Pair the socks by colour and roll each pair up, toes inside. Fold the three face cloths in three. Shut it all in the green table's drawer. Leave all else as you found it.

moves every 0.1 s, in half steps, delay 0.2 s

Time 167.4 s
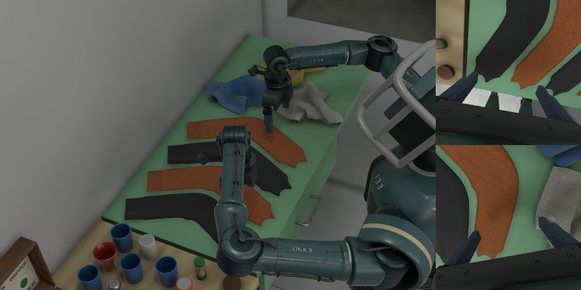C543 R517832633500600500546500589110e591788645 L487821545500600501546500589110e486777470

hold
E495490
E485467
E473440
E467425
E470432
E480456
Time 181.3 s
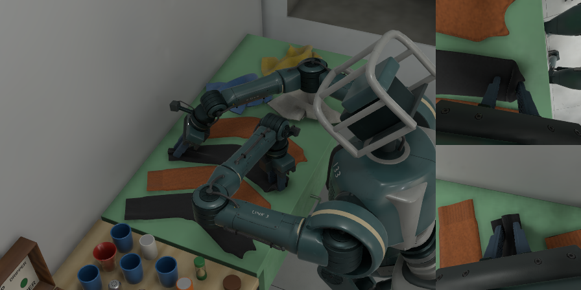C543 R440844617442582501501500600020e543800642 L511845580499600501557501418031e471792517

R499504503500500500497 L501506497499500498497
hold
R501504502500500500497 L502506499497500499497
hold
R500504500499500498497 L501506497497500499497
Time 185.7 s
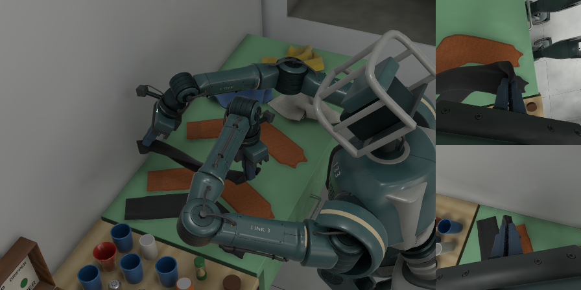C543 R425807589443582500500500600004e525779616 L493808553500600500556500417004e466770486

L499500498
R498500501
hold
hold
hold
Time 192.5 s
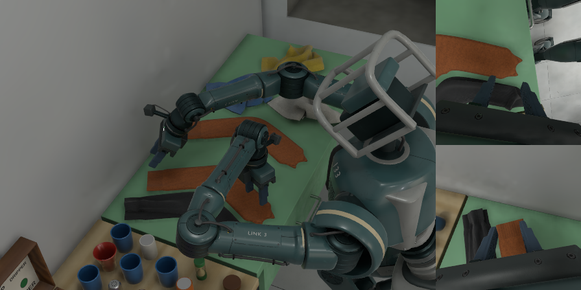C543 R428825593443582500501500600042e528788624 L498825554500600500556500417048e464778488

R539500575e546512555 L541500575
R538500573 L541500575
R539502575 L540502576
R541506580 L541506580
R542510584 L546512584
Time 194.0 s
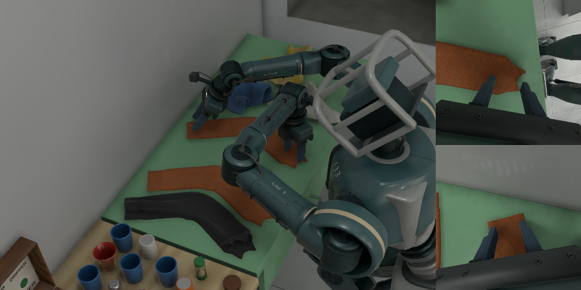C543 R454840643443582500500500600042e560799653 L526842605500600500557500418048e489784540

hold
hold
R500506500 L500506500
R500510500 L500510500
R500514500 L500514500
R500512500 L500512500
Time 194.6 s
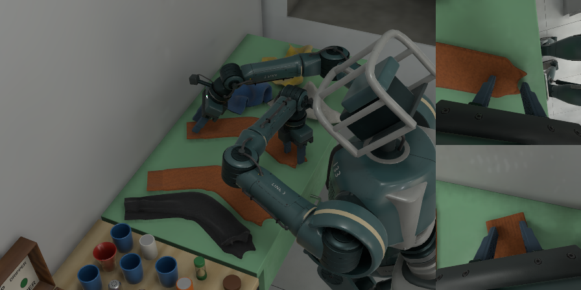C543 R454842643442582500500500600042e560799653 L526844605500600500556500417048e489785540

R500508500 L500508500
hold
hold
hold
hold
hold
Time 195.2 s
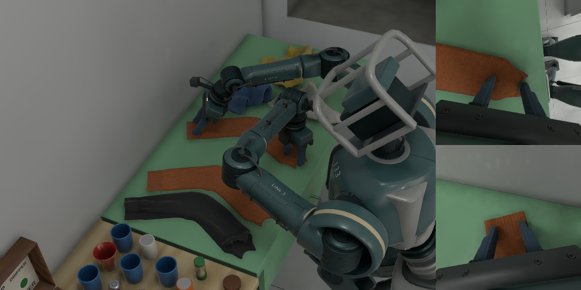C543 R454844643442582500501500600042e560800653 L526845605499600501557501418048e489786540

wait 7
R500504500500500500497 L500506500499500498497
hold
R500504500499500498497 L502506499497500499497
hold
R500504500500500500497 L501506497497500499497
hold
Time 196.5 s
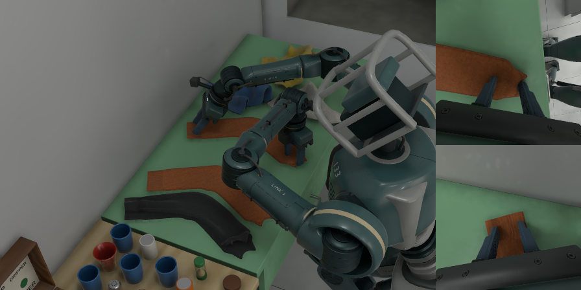C543 R454844643442582500501500600036e560800653 L526845605500600501557501418043e489786540

R501504502502500499497 L501506497499500498497
hold
R500504500499500498497 L499506498497500499497
hold
R500504500500500500497 L501506497498500501497
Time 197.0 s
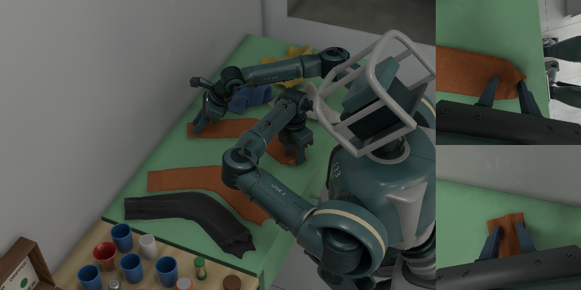C543 R454844643442582501501500600028e560800653 L526845605500600501557501418035e489786540

hold
R501504502499500498497 L499506498497502499497
hold
R498504501500500500497 L501506497499500498497
hold
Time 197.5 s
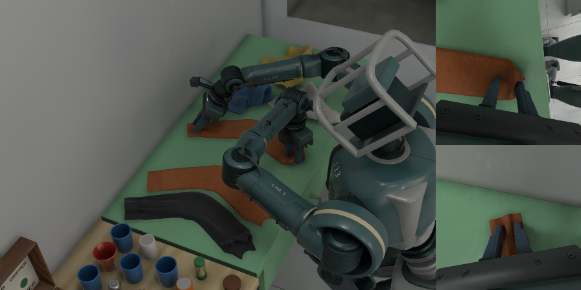C543 R454844643442582500501500600022e560800653 L526845605499600501556501417030e489786540

R500504500502500499497 L501506497497500499497
hold
R500504500499500498497 L500506500497500499497
hold
R500504500500500500497 L501506497499500498497
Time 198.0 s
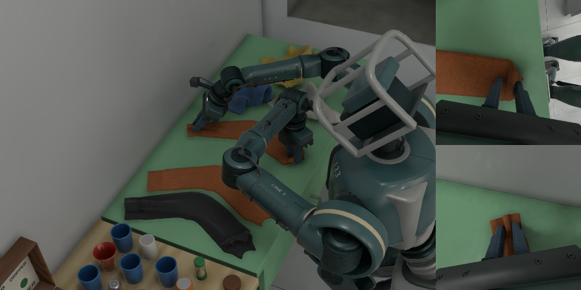C543 R454844643442582501501500600014e560800653 L526845605500600501557501418022e489786540

hold
R501504502500500500497 L501506497498500501497
hold
R500504500499500498497 L500506500497500499497
hold
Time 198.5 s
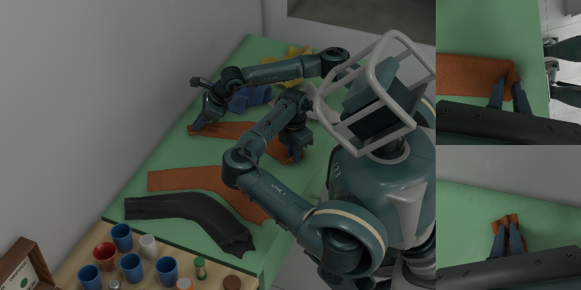C543 R454844643442581500501500600007e560800653 L526845605499600501557501418017e489786540

L501506497499500498497
hold
L501506497500502500497
R500504500500500500506
L499506498497500499497
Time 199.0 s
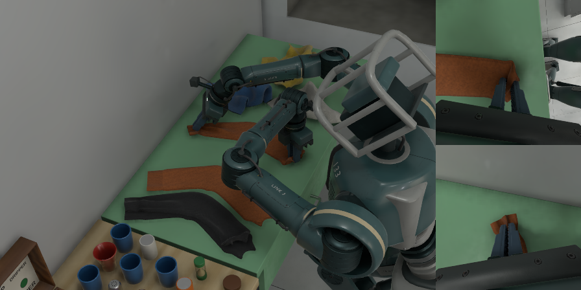C543 R454844643442582500501500600004e560800653 L526845605500600501557501418008e489786540

hold
L502506499
hold
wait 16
R500504500500500500490
hold
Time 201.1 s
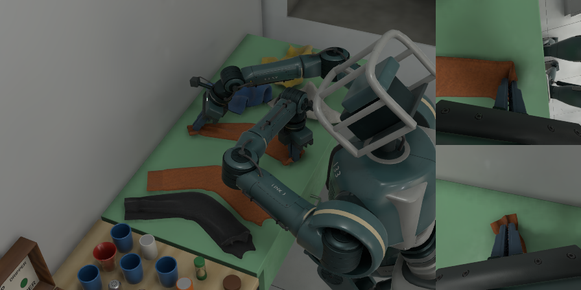C543 R454844643442582500501500600004e560800653 L526845605500600500557501418004e489786540

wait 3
R500502500 L502504499
R500500500 L502500499
R501494502 L500494500
R501486502 L500488500e503486501
R501478502 L501482502
R501474502 L501476502
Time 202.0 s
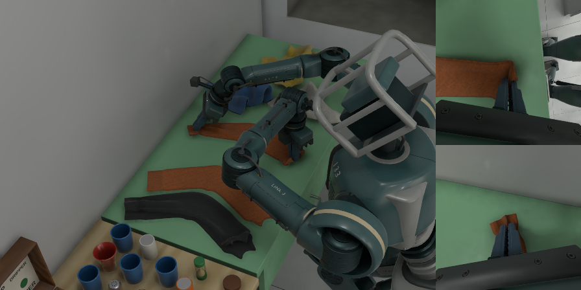C543 R454843643442582500501500600003e560800653 L526845605500600500557500418004e489786540

R501470502 L499470503
R500466500 L499466503
R500462500 L499462503
R500458500 L499458503
R502456499 L497456499
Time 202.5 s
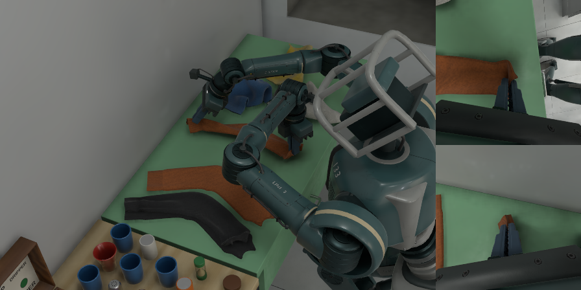C543 R454836644442582500501500600003e561797654 L526838605500600500557500418004e490782540

R500454496 L497454499
R497450490 L493452495
R494448485 L489450488
R489448479 L485450481e490470480
R486454473 L485452476e489470479
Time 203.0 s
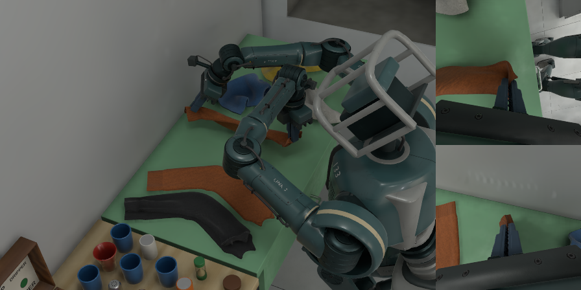C543 R455823643442582500501500600003e560792653 L525825605500600500557500418004e490776539

R486464469 L483460475e485478476
R485474467 L481472472
R483484464 L481484467
R481490463 L480492465
R479496459 L477496460
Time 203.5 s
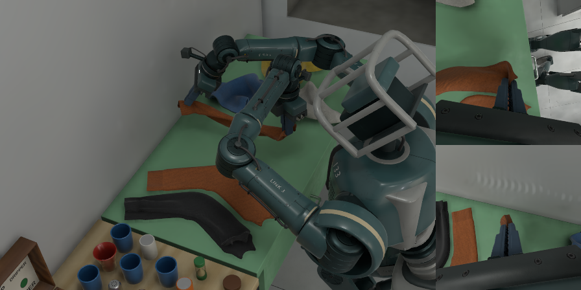C543 R451812635442582500501500600003e554786650 L521813599500600500557500418004e486770533

R477498456 L475496457
R477498451 L474498455
R477498451 L475500452
R477500456 L477502456e475498457
R480504461 L480504461
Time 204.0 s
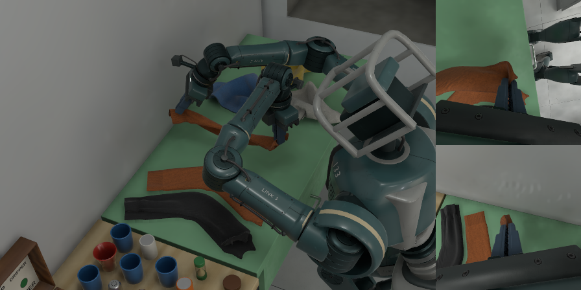C543 R445810623442582500501500600003e546784644 L514812587500600500557500418004e478770523

R482516462 L482516465
R483528464 L482528465
R484534465 L482536466
R484536465 L483538468
R484538465 L483536468
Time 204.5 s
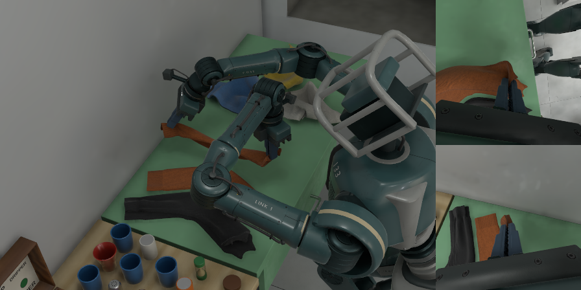C543 R440814612442582500501500600003e540785639 L508815576500600500557500418004e472772512

R482534466 L483534468
R483534468 L484534470
R484534470 L484536470
R484536470 L484536470
R484536470 L485536472
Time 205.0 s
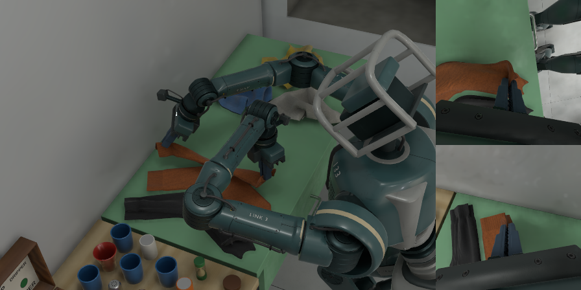C543 R435823603443582500501500600003e535789633 L504825568500600500557500418004e467778503

R486536473 L486536473
R488534477 L488534477e493510470
R490532480 L491530478e495508473
R491528482 L491526482
R493524486 L492524484
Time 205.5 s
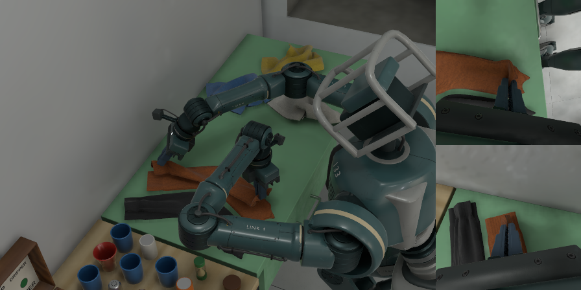C543 R431833595443582500501500600003e530793628 L500835560500600500557500418004e464784494

R495522487 L494520488
R495518491 L494518489
R496514493 L496514493
R497510495 L497508495
R498506496 L498504496
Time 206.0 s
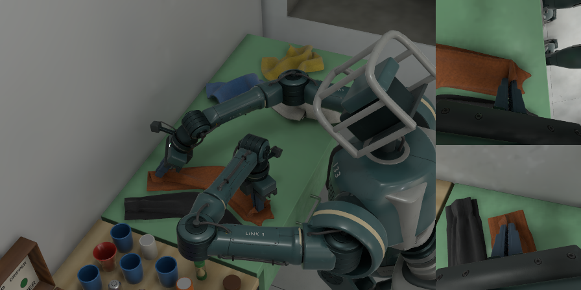C543 R429840591442582500501500600003e528796624 L497841556500600500557500418004e463787489

hold
hold
hold
R500500500500500500540 L502502499500500500540
R500502500500500500540 L504502495500500500540
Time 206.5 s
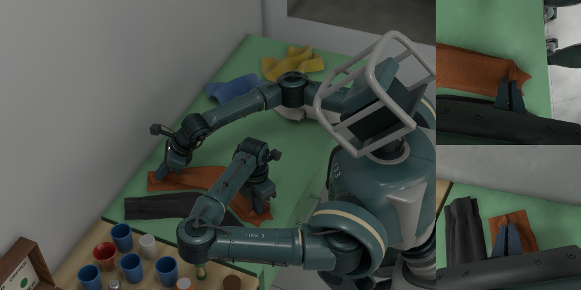C543 R429841590442582500501500600003e528797624 L497843555500600500557500418004e463788489

R500502500500500500536 L505502493500500500540
R500502500 L506502490500500500538
R500502500 L506502490
L507502492
R500502500 L505502493
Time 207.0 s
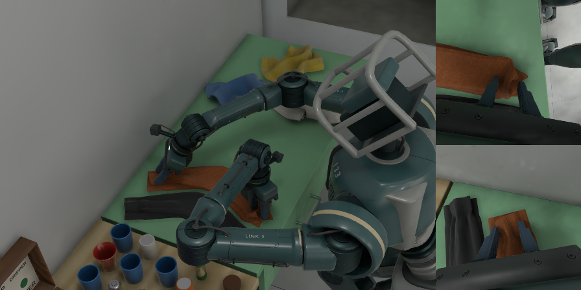C543 R428842590442582500501500600041e528797624 L498843554500600500557500418040e463788488

L503502494
hold
hold
hold
R500492500 L500492500
R500480500 L500484500
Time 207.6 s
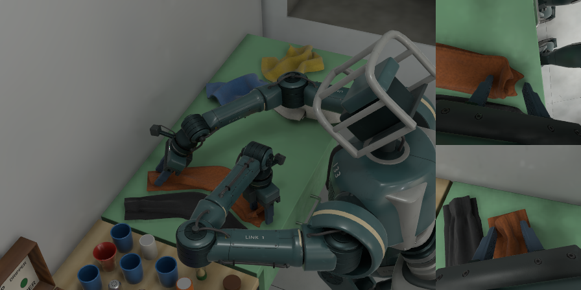C543 R429842590442582500501500600045e528797624 L499844552500600500557500418056e463788487

R503464501 L499472503
R507452501 L497464504
R513446504 L498468505
R522450511 L495478507
R533454521 L487490518
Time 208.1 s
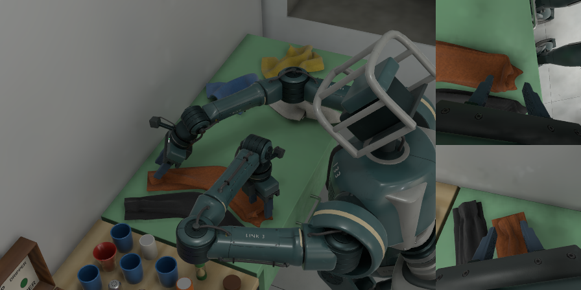C543 R430833591442582500501500600045e528794624 L499837553500600500557500418056e463785487

R545458526 L479498529
R550464531 L474500536
R550470531 L473500539
R550474531 L476506533
R550478531 L482512525
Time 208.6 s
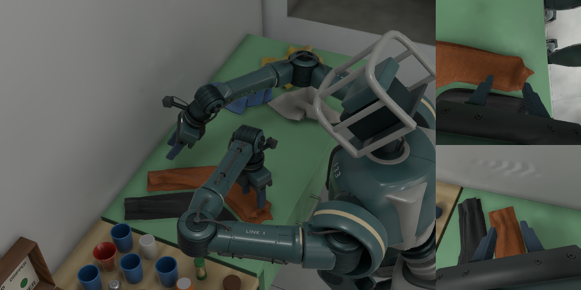C543 R441822597442582501501500600045e535788634 L494835560500600500557500418056e464784491

R548482531 L485522519
R544488529 L489530514
R533494521 L493526508e500506504
R520498512 L498518505
R509500504
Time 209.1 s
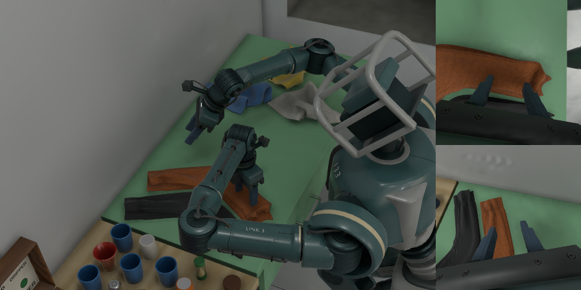C543 R454817605442582501501500600045e547786645 L490840565500600500557500418056e464787495

hold
R500500500 L500500500
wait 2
L500506500
L500512500
L500514500
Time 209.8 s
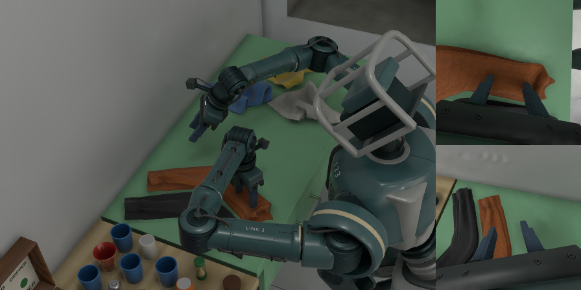C543 R456817606442582500501500600045e549786646 L490842566500600500557500418056e464787496

L500512500
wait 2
L500502500
hold
L500502500500500500497
hold
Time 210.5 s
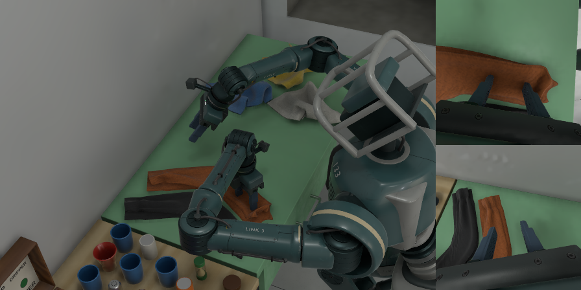C543 R456817606442582500501500600045e549785646 L490845566500600500557500418056e464789496

L499504498500500500497
hold
L500504500500500500497
hold
L500502500499500498497
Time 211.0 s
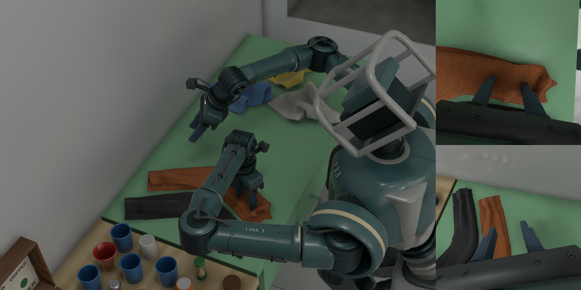C543 R456817606442582500501500600045e549786646 L490845566500600500557501418048e464789495

hold
L500504500500500500497
hold
L501504497500500500497
hold
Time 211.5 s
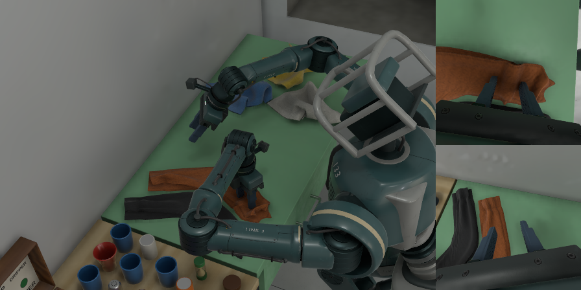C543 R456817606442582500501500600045e549786646 L490845566500600500557500418042e464789495

L500502500500500500497
hold
L500504500498500501497
hold
L500502500500500500497
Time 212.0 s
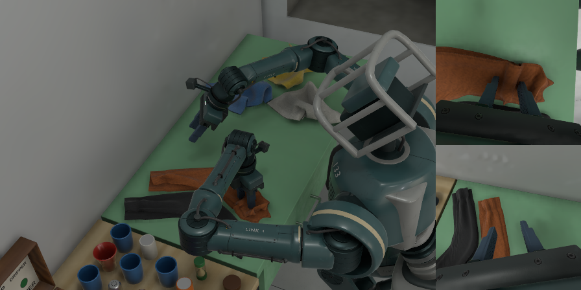C543 R456817606442582500501500600045e549786646 L490845566500600501557501418034e464789495

hold
L500504500499500498497
hold
L499502498500500500497
hold
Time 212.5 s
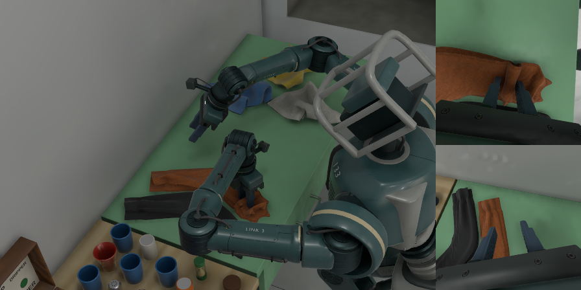C543 R456816606442582500501500600045e549786646 L490845566500600500557500418029e464789496

L500504500500500500497
hold
L500504500500500500497
hold
L500504500500500500497
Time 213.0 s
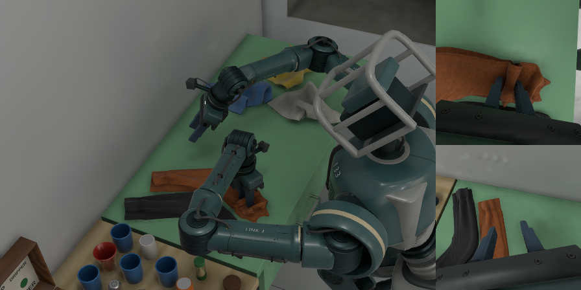C543 R456816606442582500501500600045e549786646 L490845566500600500557500418021e464789495

L500504500500500500490
L502504499499500498491
L501504497499500498494
L499504498500500500495
hold
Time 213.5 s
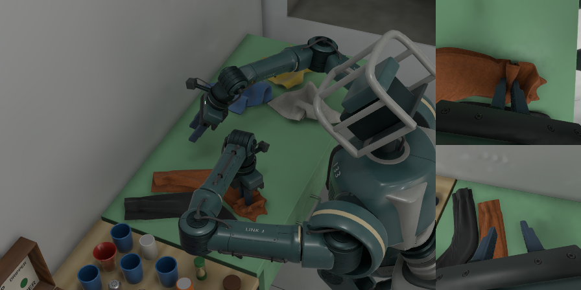C543 R456817606442582500501500600045e549786646 L490845566500600500557500418008e464789495

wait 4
R500500500497502499500
R500502500496504500500
R500504500492508502500
R500504500488510502500e507500505
R502504499483514502500
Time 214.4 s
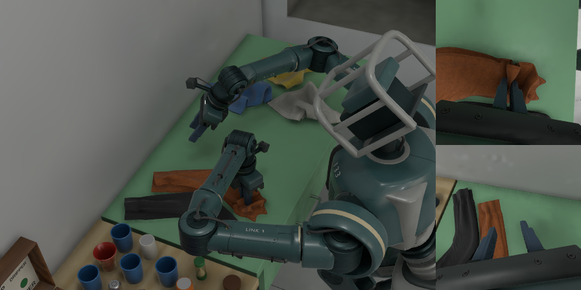C543 R456817606442582500502502600045e549786647 L490845566500600501557501418007e464789495

R501506497480518501500
R502508499476520501500
R502506499472524503500e514510511
R502508499470526502500
R503508496467528501500e517510511
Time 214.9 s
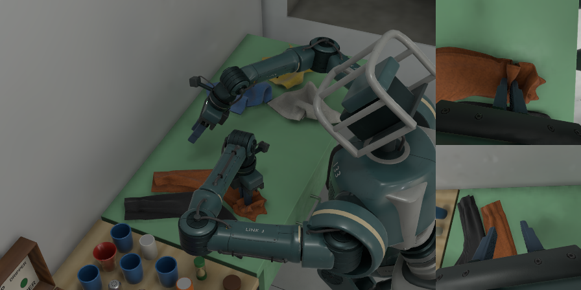C543 R456818606441580495516519597045e551788648 L490845566500600501557501418007e464789495

R504508498462532500500e517512511 L500504500
R504508498457534500500e520512512
R506510499454536499500e520516512
R506508499453538497500e523518513
R506506499449540497500e522518511
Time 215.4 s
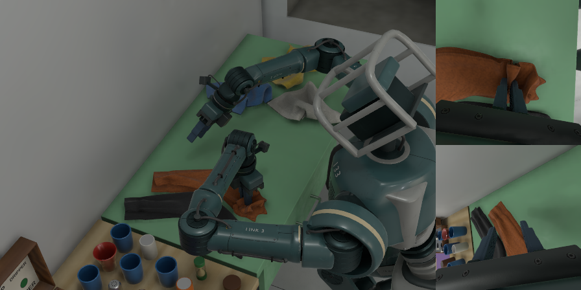C543 R457820605437576485542550576045e556791651 L490845566500600501557501418007e464789495

R508506498446540496500
R509504500443542494500e530520514
R510504502440542493500e526512511
R510504502437544492500e532514513
R513502502435544488500e531518511
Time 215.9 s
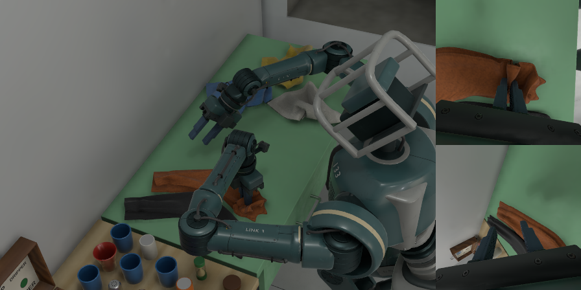C543 R459822605432568474564573524045e562796654 L490845566500600500557500418007e464789495

R513500502433542488500e530516509
R513500504433542488500e535516511
R514498506429542485500e534514509
R514496506428540483500e533516508
R516496505428538483500e536510508
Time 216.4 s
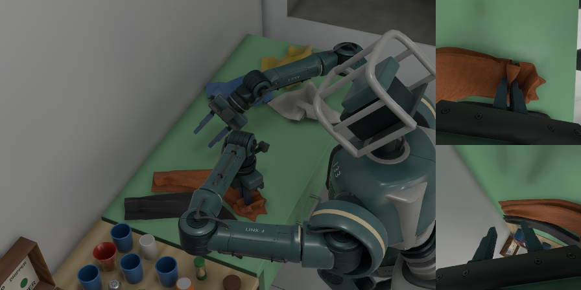C543 R463822606425556465566558453045e571800657 L490845566500600501557501418007e464789495

R517496507427538481500
R518492509427536481500
R519492510425534482500
R519492510425532482500e536508504
R517490511427530481500e534500505
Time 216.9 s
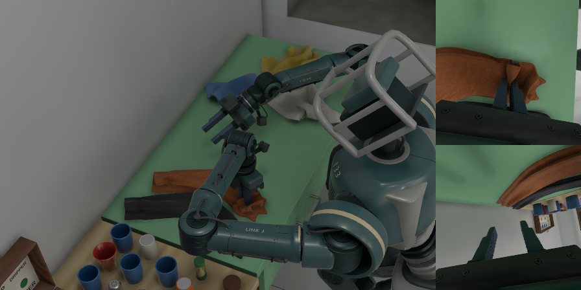C543 R467820607419542459545499410045e581804659 L490845566500600501557501418007e464789495

R519490510429526481500e533502503
R519490510430524482500e532506501
R519490510433522483500e532502501
R519490510433520483500
R518488513434518482500
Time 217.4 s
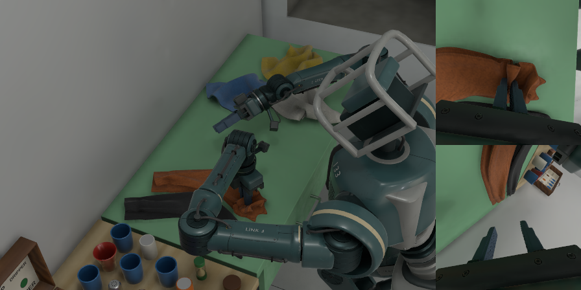C543 R472817610413527458515434427045e590805660 L490845566500600501557501418007e464789495

R518490513438516485500
R517490511441516486500
R517490511443514487500
R516490510446510487500
R516490510450510490500
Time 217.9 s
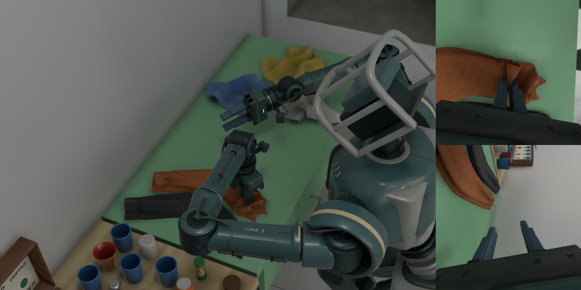C543 R478814614410515460494403477045e599806660 L490845566500600501557501418007e464789495

R514492509455508492500
R513492507460506492500
R511494508464506492500
R511494508467506492500
R509494504472504494500
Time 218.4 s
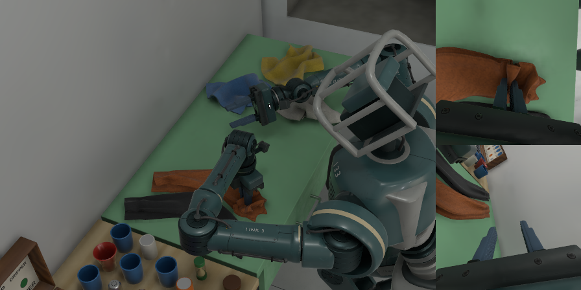C543 R482812616407506463484404524045e605806659 L490845566500600501557501418007e464789495

R506494503478502496500e511496499
R506496503482502496500
R505498504486502498500
R504500503490502498500
hold
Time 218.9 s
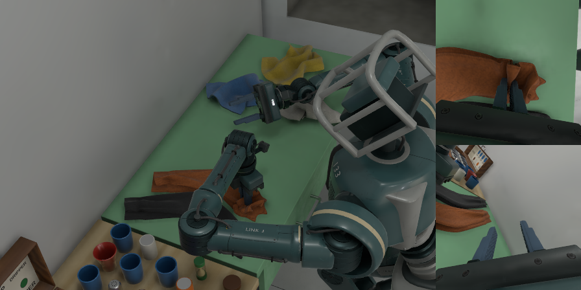C543 R484810618406502465481414547045e608804659 L490845566500600501557501418007e464789495

hold
hold
R498500501498500501500
R498500501497500499500
R499500498494500497500
R499500498491500496500
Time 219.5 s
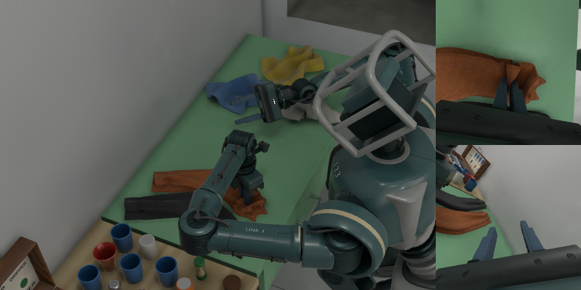C543 R485810618406500466481416551045e608804659 L490845566500600501557501418007e464789495

R499500498488500495500
R499502498484500495500
R499502498480500492500
R499502498478500491500
R499500498475500491500
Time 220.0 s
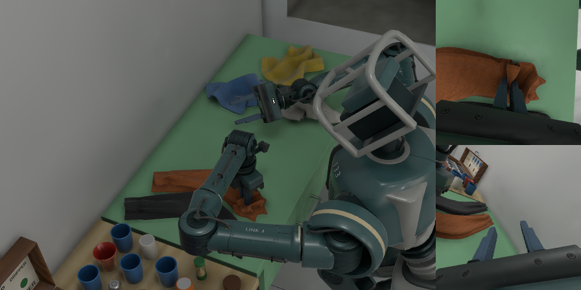C543 R485810618406501466477423559045e608805659 L490845566500600501557501418007e464789495

R499502498471502488500
R498504496468502485500
R498502496466502486500e498500501
R500502496463500485500
R501504493458500484500
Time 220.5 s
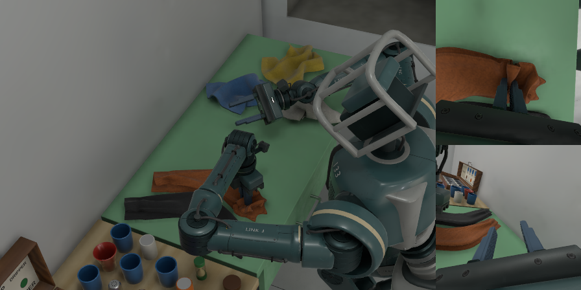C543 R485811617406502466471444577045e607803659 L490845566500600501557501418007e464789495

R499504494455500483500
R499504494454500481500
R499506494453500479500
R500502491450500478500
R500504491448500478500
